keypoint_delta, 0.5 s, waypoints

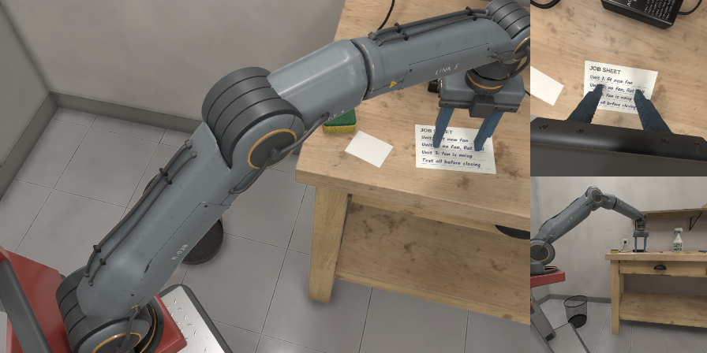R 334 837 617, -1 100 0, 99 1 -13, 66. Camera 1660, -4 84 55, 100 4 0

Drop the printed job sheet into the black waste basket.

R500515499500500501500499501
